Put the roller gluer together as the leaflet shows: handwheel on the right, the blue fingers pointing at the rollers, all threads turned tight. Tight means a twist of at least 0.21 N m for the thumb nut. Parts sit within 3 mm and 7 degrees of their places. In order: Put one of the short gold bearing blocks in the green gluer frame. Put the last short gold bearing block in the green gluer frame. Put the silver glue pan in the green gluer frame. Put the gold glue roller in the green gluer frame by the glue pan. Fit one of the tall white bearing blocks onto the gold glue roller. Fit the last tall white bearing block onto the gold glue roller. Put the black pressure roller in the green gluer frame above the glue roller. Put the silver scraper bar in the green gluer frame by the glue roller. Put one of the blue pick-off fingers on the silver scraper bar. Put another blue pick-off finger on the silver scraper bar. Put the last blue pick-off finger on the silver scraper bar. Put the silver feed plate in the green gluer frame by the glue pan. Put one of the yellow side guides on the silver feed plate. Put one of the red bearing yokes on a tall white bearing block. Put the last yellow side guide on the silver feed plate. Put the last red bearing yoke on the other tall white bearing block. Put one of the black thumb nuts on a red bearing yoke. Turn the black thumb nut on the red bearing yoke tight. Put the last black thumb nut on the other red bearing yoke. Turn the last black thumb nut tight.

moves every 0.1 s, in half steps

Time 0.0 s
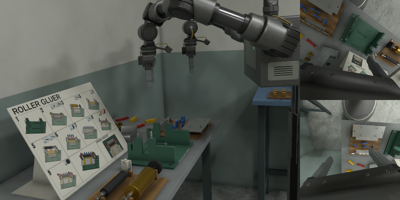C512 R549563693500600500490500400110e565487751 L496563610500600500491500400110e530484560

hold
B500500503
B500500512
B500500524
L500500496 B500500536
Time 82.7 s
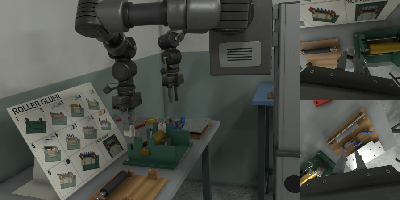C512 R523595665500600500572500570030e563495698 L475593558500600500564500577021e458493507

L555480546500460500500
L553496546500462500500
L544516536500468500500
L533530527501476498500
L518534515501486498500
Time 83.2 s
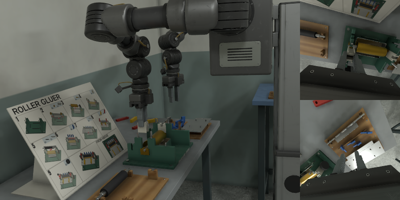C512 R523595665500600500572500570030e563495698 L486595567500600500540500592021e462497519

L505530504
L501518498
hold
hold
hold
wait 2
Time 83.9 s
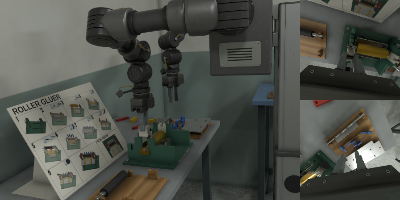C512 R523595665500600500572500570030e563495698 L487599568500600500538500592021e463501520

hold
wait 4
L500502500
L503504499500498500500
L503508499
L501510498
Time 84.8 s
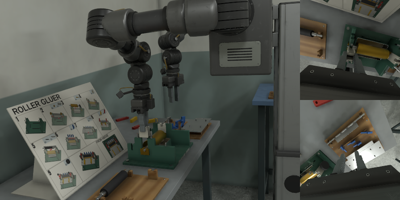C512 R523595665500600500572500570030e563495698 L487600568500600500537500593021e463501520

L500512500
L500512500
L500510500
L501510498
L501512498
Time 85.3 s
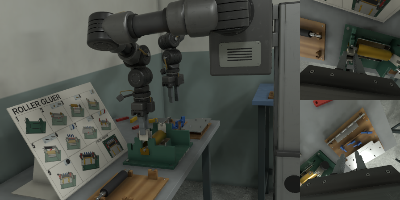C512 R523595665500600500572500570030e563495698 L487603568500600500537500593021e463504520

L500512500
L500510500
L500510500
L500512500
L500512500
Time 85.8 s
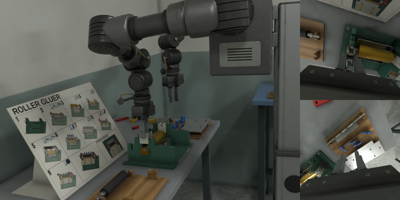C512 R523595665500600500572500570030e563495698 L487606568500600500537500593021e463506521

L501510498
L501510498
L500512500
L500512500
L500510500
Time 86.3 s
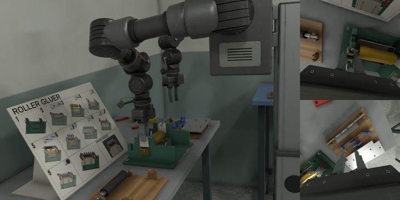C512 R523595665500600500572500570030e563495698 L487609568500600500537500593021e464509521

L501510498
L501510498
L501508498
hold
hold
L500500500
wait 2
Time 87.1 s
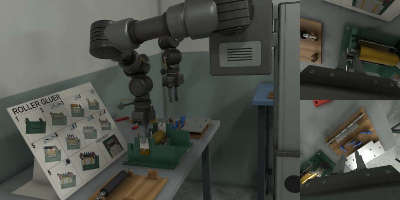C512 R523595665500600500572500570030e563495698 L487611568500600500537500593021e464510521

hold
L500500500500500500510
L500500500500500500509
hold
hold
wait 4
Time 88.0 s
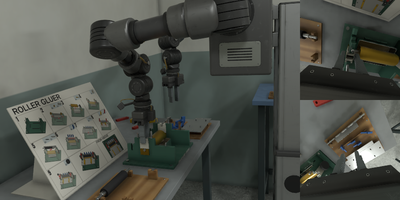C512 R523595665500600500572500570030e563495698 L487611568500600500537500593030e464510521

L501484498
L499464497
L495446490499494502500
L492438482500484500500
L484454464500472500500
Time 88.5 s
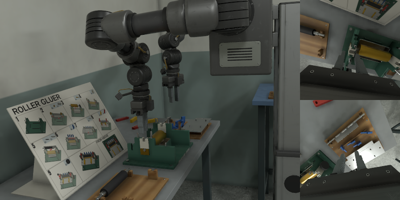C512 R523595665500600500572500570030e563495698 L486599565500600500530500595030e462503518

L476478449500460500518
L471500434500448500500
L468512426500440500500
L463518416498434499500e482512410
L458520407498428499500e487512403
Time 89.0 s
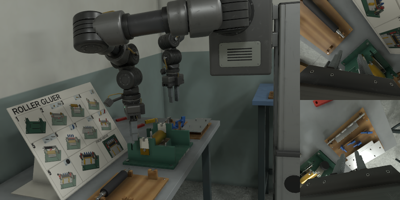C512 R523595665500600500572500570030e563495698 L476600545500600500476500597048e456504499

L458522406500426500500e493514399
L459524404500424500500
L458522406500424500500
L461520411500430500500
L466518425500440500500
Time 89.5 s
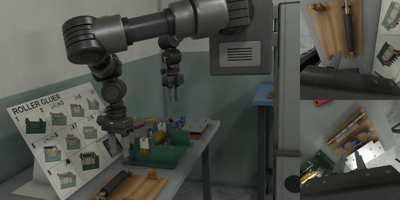C512 R523595665500600500572500570030e563495698 L465606521500600500421500561048e456508471

L474518439498450499500
L481530454498464499500
L486542469500476500500
L492540482499486502500
L496530492e501512503
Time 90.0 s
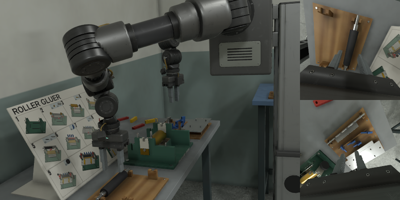C512 R523595665500600500572500570030e563495698 L461615512500600499408500538048e459514460

L501518498e500506506
L499504502500500500500
hold
hold
hold
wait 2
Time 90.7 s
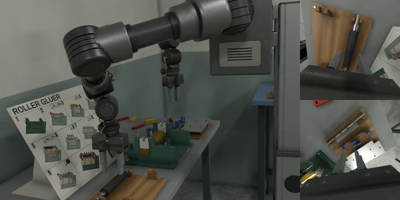C512 R523595665500600500572500570030e563495698 L461616512500600499408501538048e459514461

L502514501
L503530503502500501500
L502540501
L500542500
L500536500
